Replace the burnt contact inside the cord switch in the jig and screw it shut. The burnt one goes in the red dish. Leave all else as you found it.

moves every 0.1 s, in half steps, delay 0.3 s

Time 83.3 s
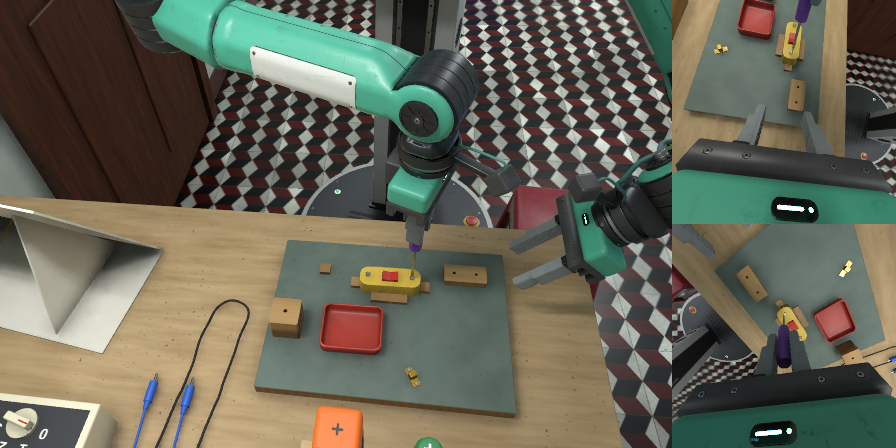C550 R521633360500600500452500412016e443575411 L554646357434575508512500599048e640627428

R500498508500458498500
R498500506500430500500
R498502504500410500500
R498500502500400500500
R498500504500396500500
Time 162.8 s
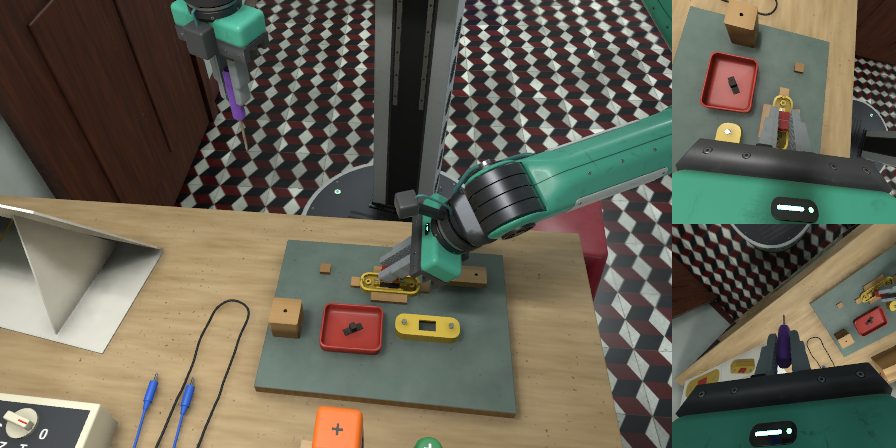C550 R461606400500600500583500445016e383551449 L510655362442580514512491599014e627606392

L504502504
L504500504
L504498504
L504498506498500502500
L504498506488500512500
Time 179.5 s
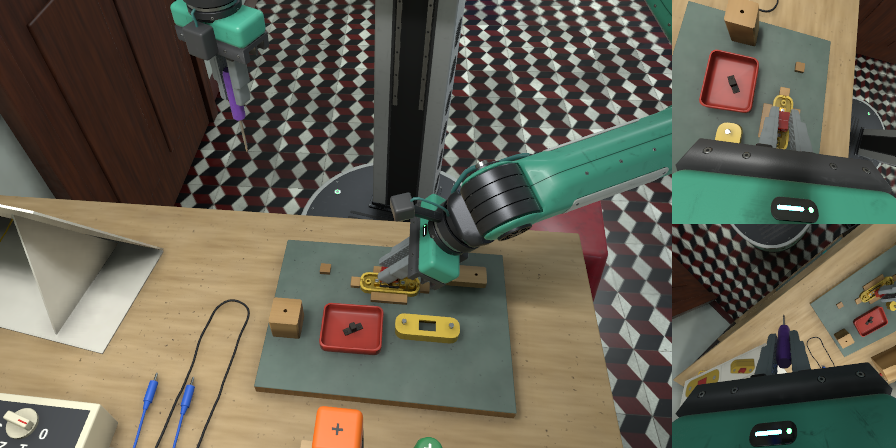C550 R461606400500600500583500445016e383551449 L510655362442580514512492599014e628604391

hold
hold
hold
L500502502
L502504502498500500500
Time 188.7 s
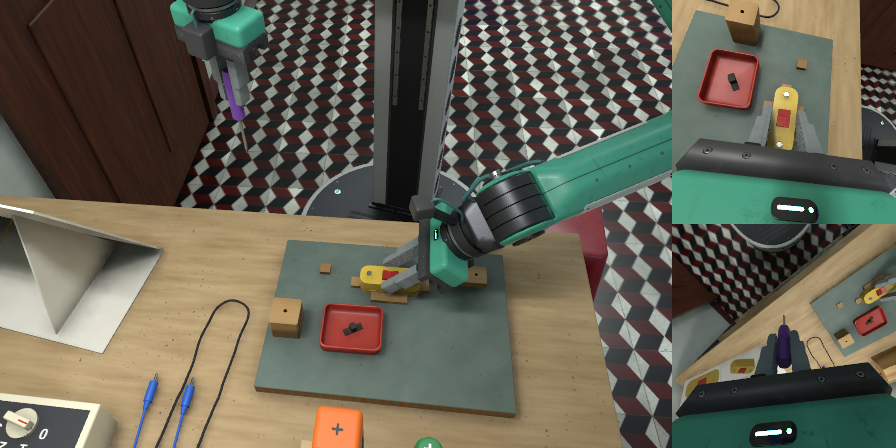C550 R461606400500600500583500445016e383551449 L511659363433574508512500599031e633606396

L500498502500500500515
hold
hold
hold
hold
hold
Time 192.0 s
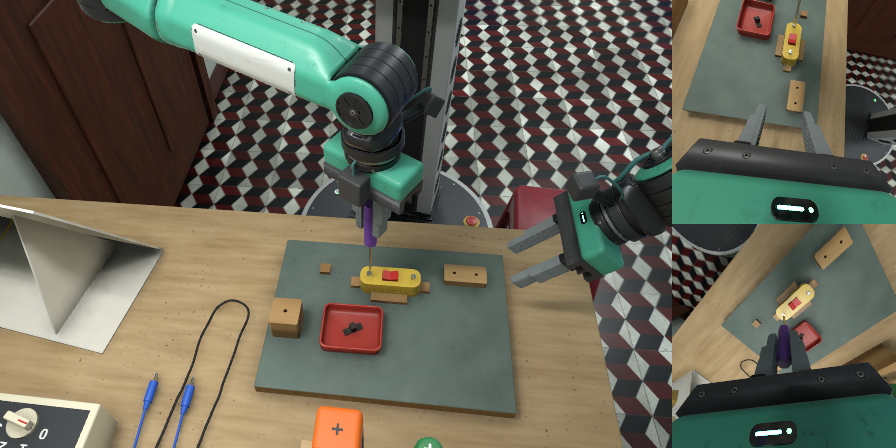C550 R506631362500600500578500437016e429566414 L554646358434575508511500599046e661585411

R500498502
hold
hold
hold
R496496502
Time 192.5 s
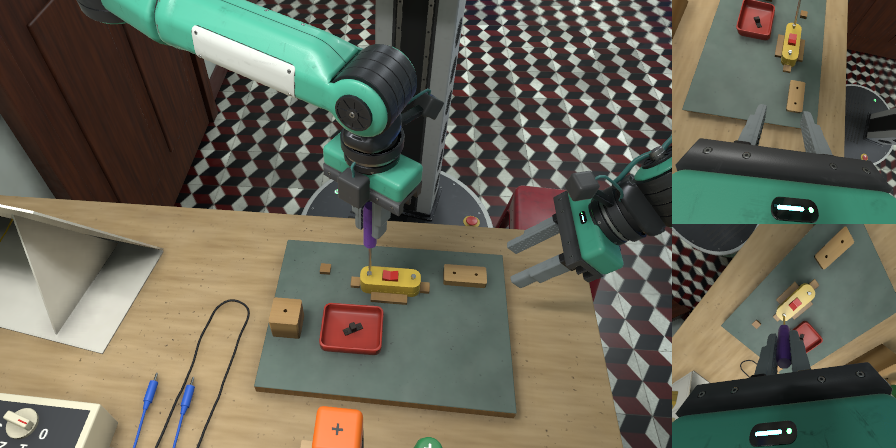C550 R506632362500600500578500437016e429566414 L554646358434574508511500599046e661585411

R494494502
R494498504500502498500
R496504504
hold
hold
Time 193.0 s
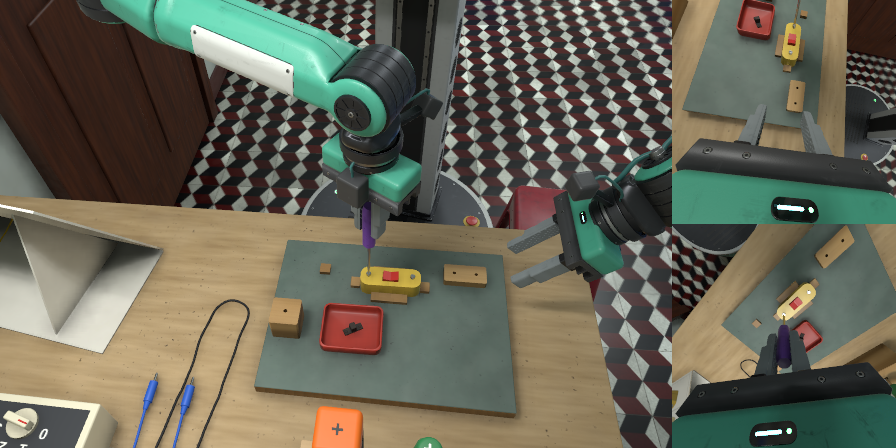C550 R505631362500600500578500437016e429566414 L554646358434574508511500599046e661585411

R500500502
R500502502
hold
hold
R498500502
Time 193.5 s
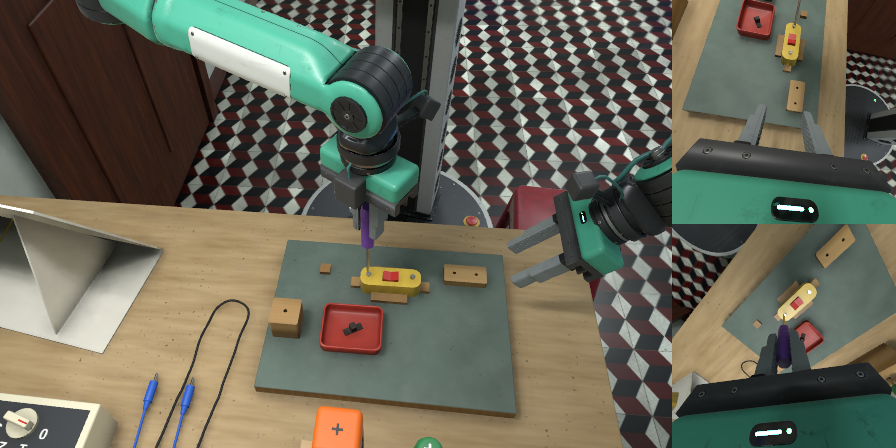C550 R505632362500600500577500436016e428567414 L554646358434575508511500599046e661585411

R500498502498502500500
hold
R502500502500502500500
R504500502
R504500502500502500500
R500498502498516500500
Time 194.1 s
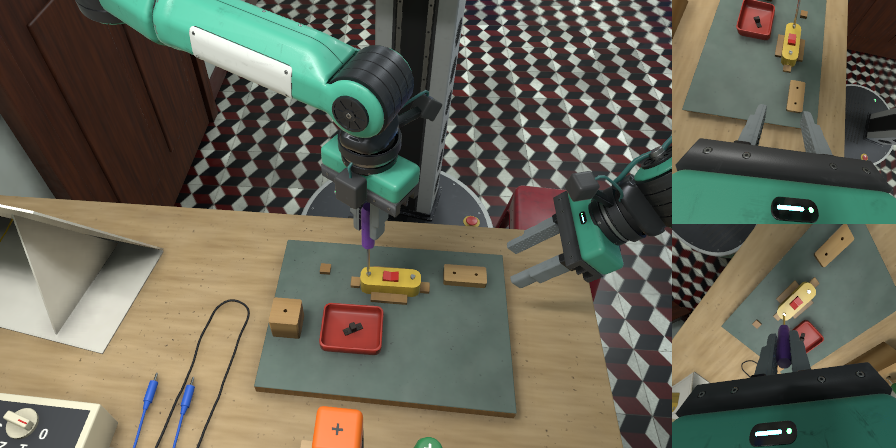C550 R505632362500600500576500436016e429567414 L554646358434575508511500599046e661585411

R496498502498538498500
R498500502498572498500
R500502502500602500500
R500500502500616500500
R500500502500618500500
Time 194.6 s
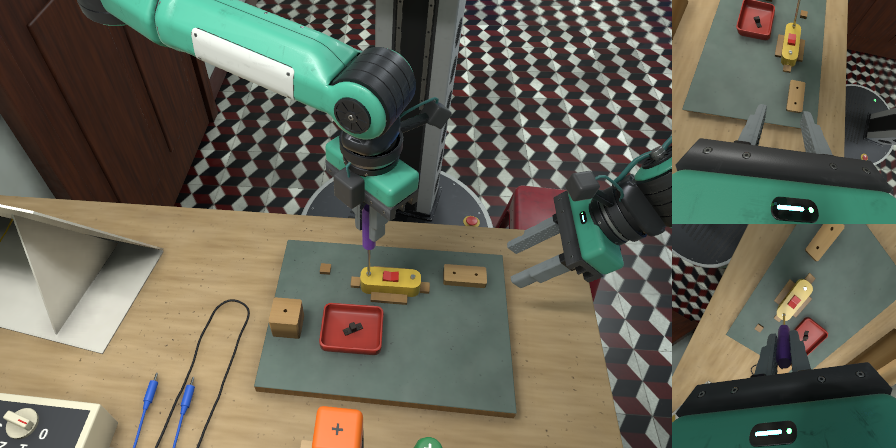C550 R505632362500600500566500425016e429567414 L554646358434574508511500599046e661585411

R500500502500618498500
R500500502498618498500
R498500502498618500500
R498500500500616500500
R498500500500616500500
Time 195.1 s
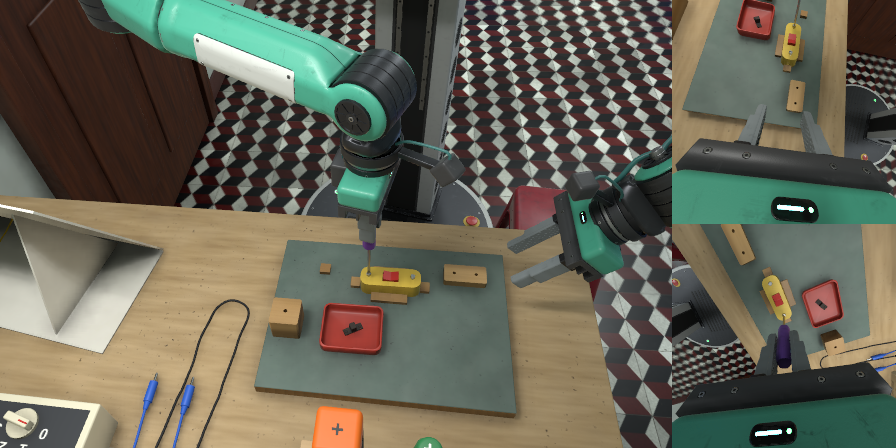C550 R505632362500600500457500410016e429570414 L554646358434575508511500599046e661585411

R498500502500618500500
R498500504498618500500
R498500504498618500500
R498500504500618500500
R498500504500618498500
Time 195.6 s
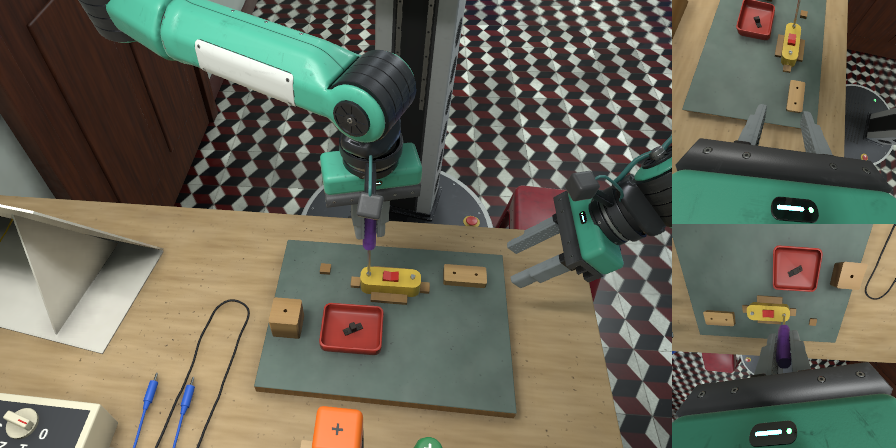C550 R505633361499600500400499498016e430573415 L554646358434575508511500599046e661585411

R498500504500618500500e502512502
R500498504500604500500
R500492502500530500500
R500486502500452498500
R500488502500406498500
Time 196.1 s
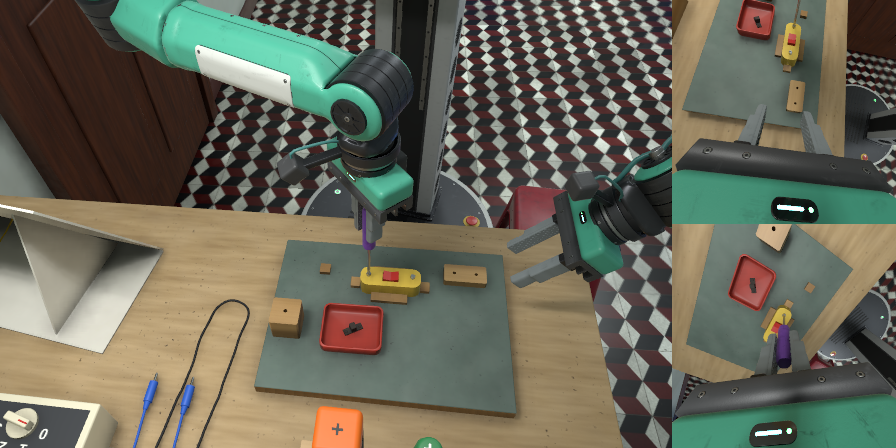C550 R505633362500600500454500589016e429577416 L554646358434575508511500599046e661585411

R498494504500388500500
R498498504500384500500
R498498504498384498500
R498498504498382498500
R498498504500382500500
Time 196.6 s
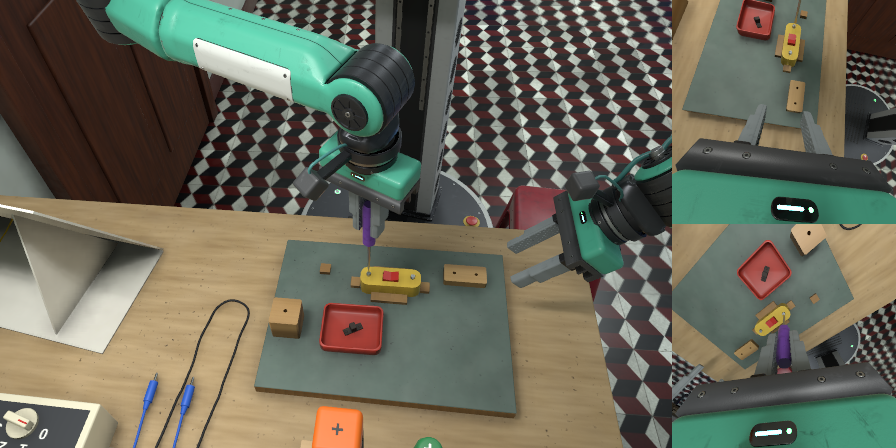C550 R505631362500600501411499546016e429574415 L554646358434575508511500599046e661585411

R498498502500382500500
R500498502500382500500
R500498504500382498500
R500498504500382498500
R498500504500382500500
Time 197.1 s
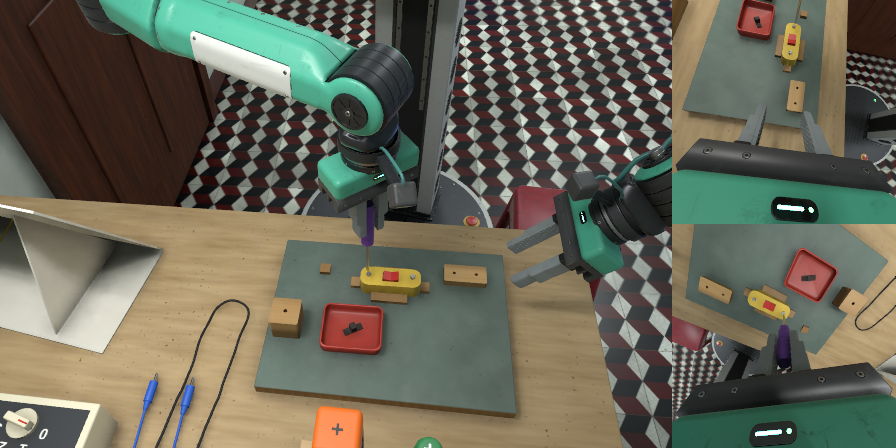C550 R505631362500600500413500450016e429570415 L554646358434575508511500599046e661585411

R498500504500382500500
R498498504500382498500
R498498504500390498500
R498500502500432500500
hold
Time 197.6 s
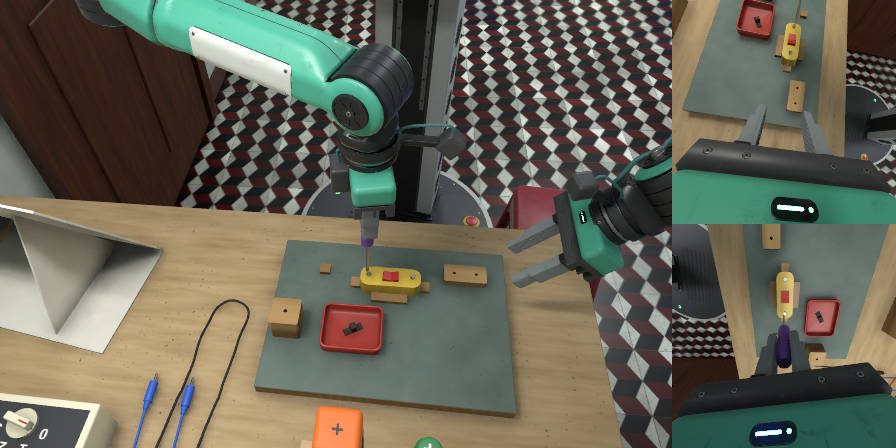C550 R505631362500600500507500400016e428567414 L554646358434575508511500599046e661585411

R500498502500496500500
hold
hold
R500500504498506500500
R500502504498510500500
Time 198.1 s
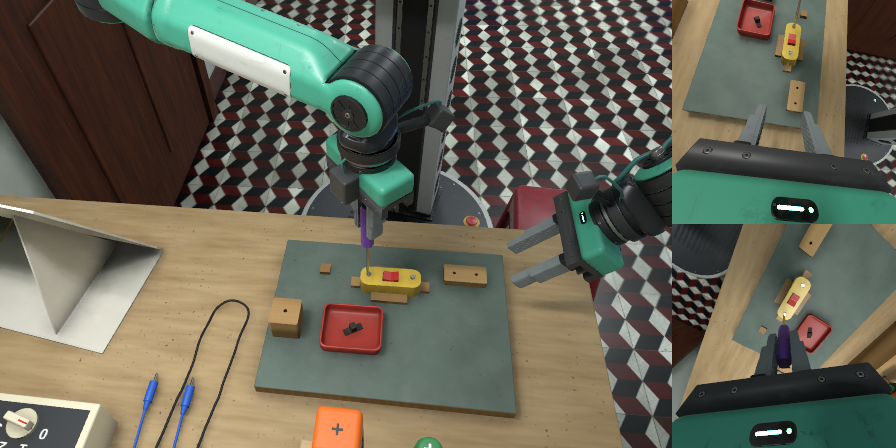C550 R505632362500600500557500418016e428566414 L554646358434574508511500599046e661585411

R500502502
R502500500500502500500
R504500500
R502500500500504500500
R500498502500520500500
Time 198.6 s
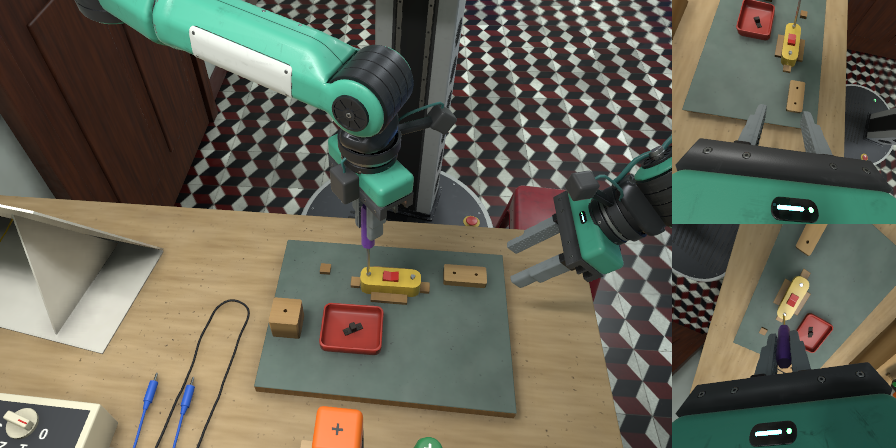C550 R505632362500600500553500415016e428567414 L554646358434575508511500599046e661585411

R496498504498542500500
R496500504498574500500
R498500502500602498500
R500500500500614500500
R500500502500616500500
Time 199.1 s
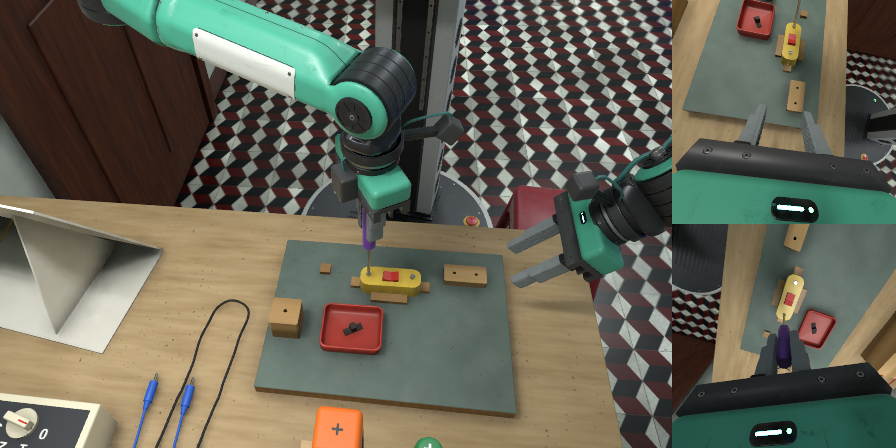C550 R505632362499600500532500405016e429567414 L554646358434574508511500599046e661585411

R498500502500618500500
R498500502500618500500
R498500502500618500500
R498500504500618500500
R498500504500618500500
